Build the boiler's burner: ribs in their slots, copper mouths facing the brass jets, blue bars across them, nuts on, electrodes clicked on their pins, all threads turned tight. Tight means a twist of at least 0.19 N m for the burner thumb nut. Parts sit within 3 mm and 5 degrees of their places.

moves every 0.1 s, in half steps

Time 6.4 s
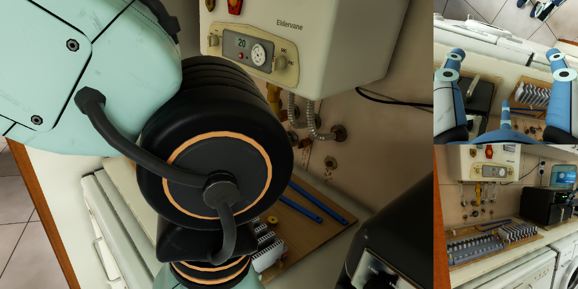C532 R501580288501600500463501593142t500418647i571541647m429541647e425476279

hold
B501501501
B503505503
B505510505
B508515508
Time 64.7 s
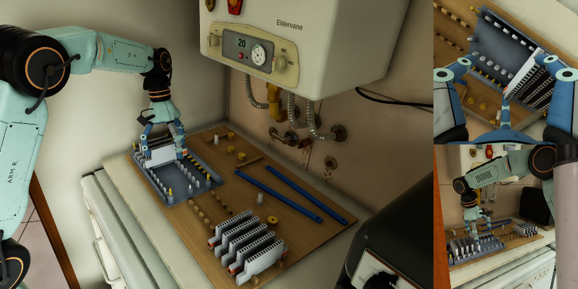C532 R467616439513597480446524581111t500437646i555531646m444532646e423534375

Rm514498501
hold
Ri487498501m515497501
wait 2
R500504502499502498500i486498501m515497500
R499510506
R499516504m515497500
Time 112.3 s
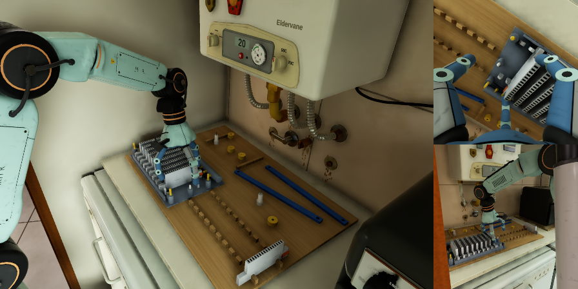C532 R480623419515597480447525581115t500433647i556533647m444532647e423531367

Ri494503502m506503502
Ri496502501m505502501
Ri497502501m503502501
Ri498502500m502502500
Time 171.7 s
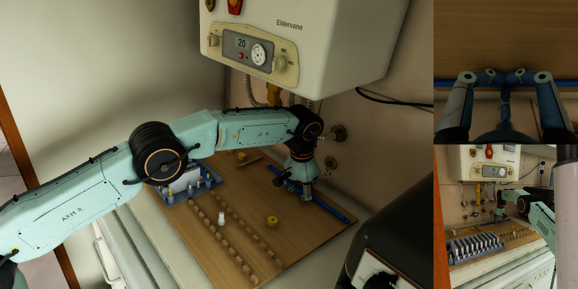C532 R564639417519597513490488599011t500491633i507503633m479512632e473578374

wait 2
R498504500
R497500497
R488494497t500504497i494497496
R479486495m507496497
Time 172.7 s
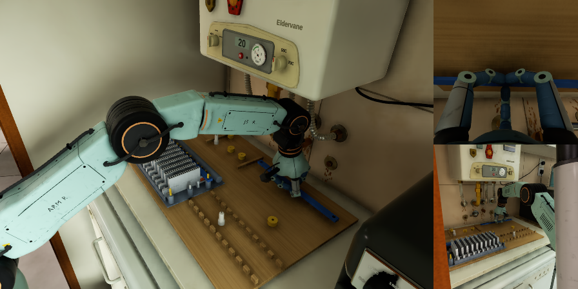C532 R555634416519597513490488599010t500492633i507503633m479511633e464562372

R472490497
R484494500
R494498501
hold
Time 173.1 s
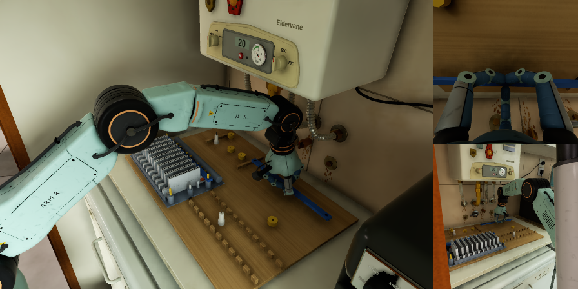C532 R551633415519597513490489599010t500492633i507503633m479511633e461558372

hold
hold
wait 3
R488496499500502500500
R475494500504504501500
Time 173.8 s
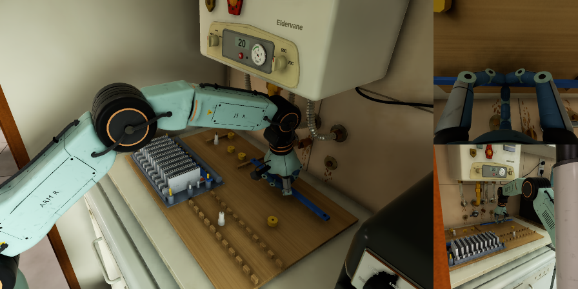C532 R550633415519597513491489599010t500492633i507503633m479511633e460557372

R452488501506506501500
R434484499508506502500
R418478499508504502500
R409476501505500503500
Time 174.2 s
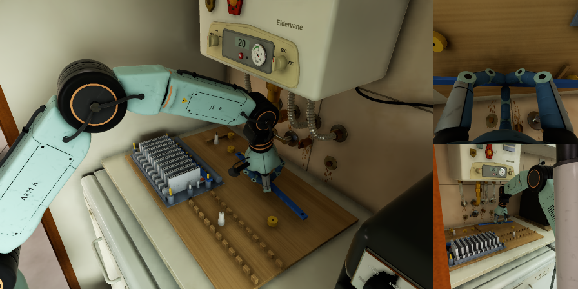C532 R534629415518597518494483598010t500492633i507503633m479511633e449546368

R405476500501496502500
R407478503501494504500
R407476503501494504500
R405476502499492504500
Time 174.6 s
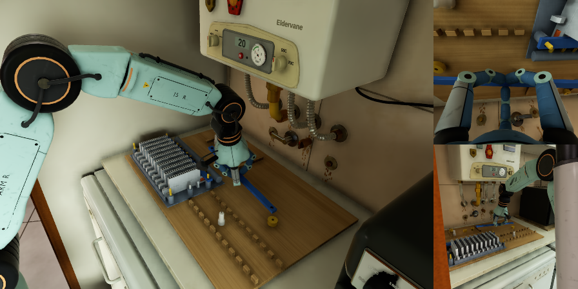C532 R513624416516597520491481598010t500491633i507503633m479511633e435535364

R403476502500490502500
R403478502500490502500
R403482502498486501500
R403488502496482499500
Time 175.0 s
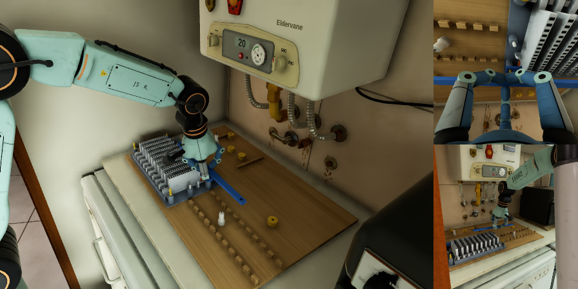C532 R492620416514597520482482597010t500491633i507503633m479511633e420527357

R401492503495478497500
R401496503495476495500
R401498503493476494500
R401498503493476496500
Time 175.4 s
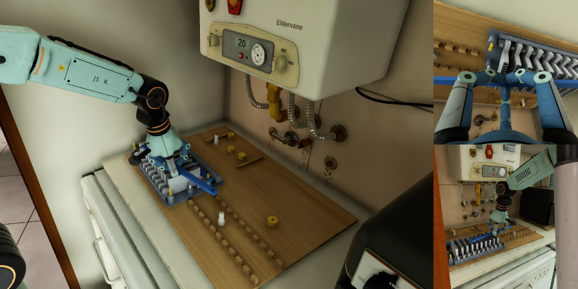C532 R470619417516597518465488593010t500492633i507503633m479511633e408523348

R400498505495476497500
R403500504495476497500
R406502505496478499500
R413506504498480501500
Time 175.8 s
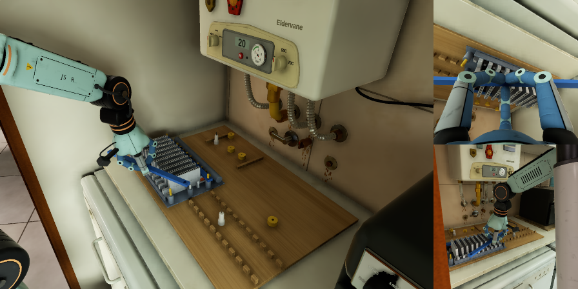C532 R449620418515597518449492586010t500492633i507503633m479511633e403522338

R429510504499484504500
R448512504501488504500
R470510503
R487508501500498502500
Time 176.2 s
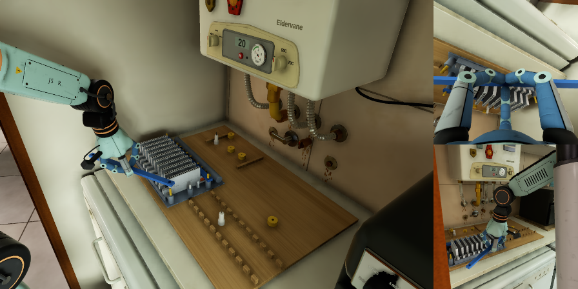C532 R440622418513597519443491582010t500492633i507503633m479511633e404523334

hold
R500502500
hold
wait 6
R500502502
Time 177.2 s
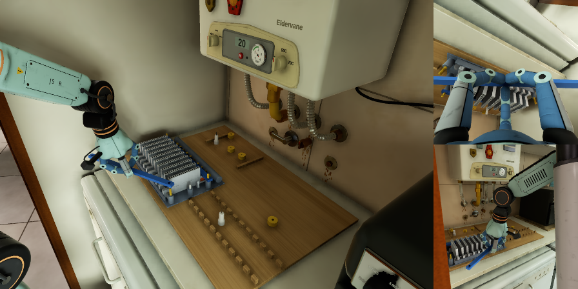C532 R440623418512597519443491582010t500492633i507503633m479511633e404523334

R501504502
R501506502
R500508500
R500506500
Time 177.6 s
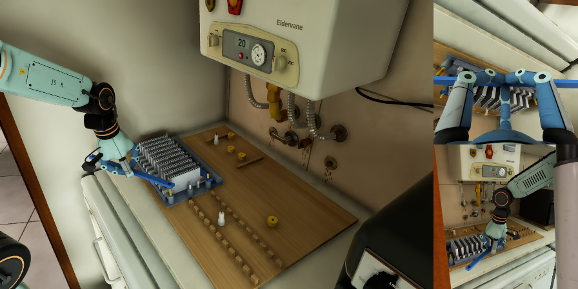C532 R440624419512598519443491582010t500492633i507503633m479511633e404523335

R500506500
R500506500
hold
R500504500
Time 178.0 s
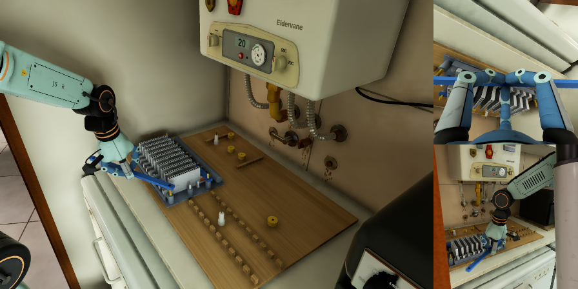C532 R440625419512597519443491582010t500492633i507503633m479511633e405523336

R500504500
R500504500
hold
R500504500
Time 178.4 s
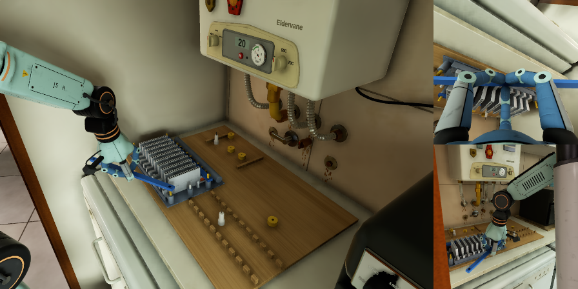C532 R440626419512598519443491582010t500492633i507503633m479511633e405523337

R500506500
R500506500
R500506500
hold
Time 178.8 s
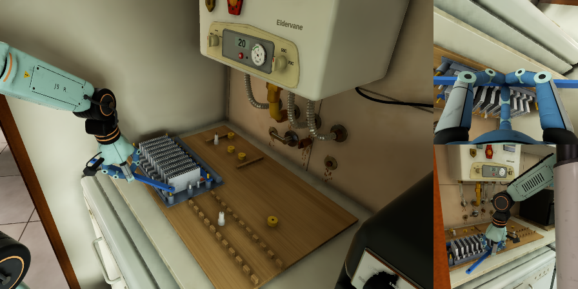C532 R440628419512597519443491582010t500492633i507503633m479511633e405523337

hold
hold
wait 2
R500504500500500498500
R500508500499500496500
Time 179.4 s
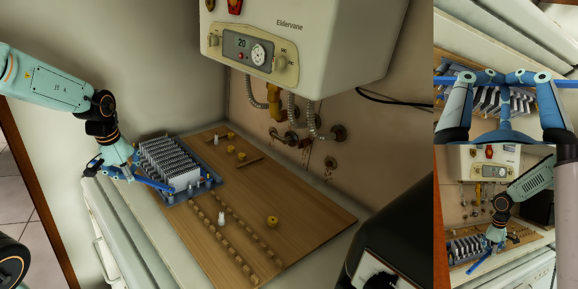C532 R440628419513597519443492582010t500492633i507503633m479511633e405523337

R498516500497500493500
R498522500496498491500
R499526498493498488500
R500528498491500486500
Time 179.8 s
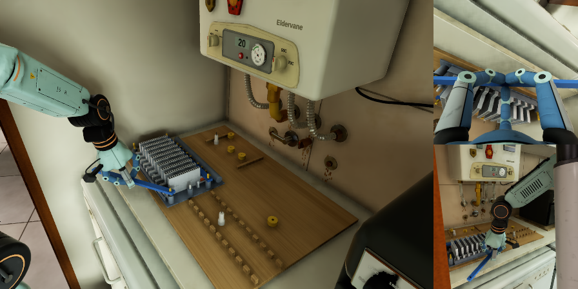C532 R440632418519597516442498581010t500492633i507503633m479511633e407523340

R500526500492500484500
R500524500493500484500
R500516500496500489500
R500510500497500493500m507497496
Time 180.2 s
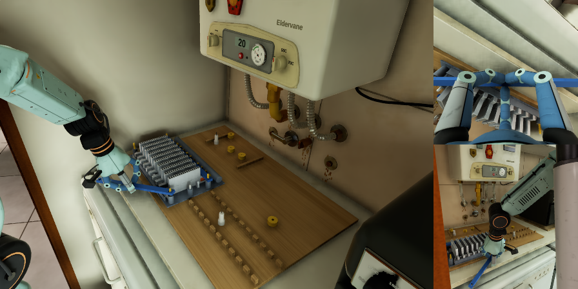C532 R440637418530595511443509582010t500491633i507503633m479510633e409523345

Rt500499498i499500497m505499497
R500504500t500490499i509506499m501501499
Rt500484500i515510500m498503501
Rt500485501i516510501
